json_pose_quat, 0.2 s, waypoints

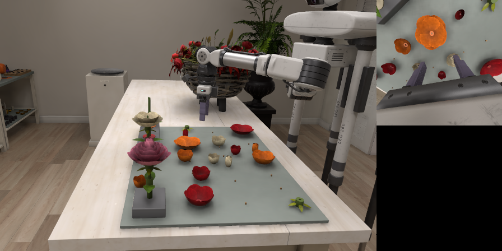R 672 3 1052, 1 0 -100, -49 -87 0, 68. Base. Camera 1053 999 1381, -29 -90 -33, -96 29 4
{"arm": {"position": [0.672, 0.003, 1.052], "rotation": [0.001, -0.967, 0.255, -0.003], "gripper": 0.068}, "base": [0.000, 0.000, 0.000]}

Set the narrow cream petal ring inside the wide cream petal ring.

{"arm": {"position": [0.628, -0.003, 1.023], "rotation": [-0.004, -0.966, 0.258, -0.001]}}
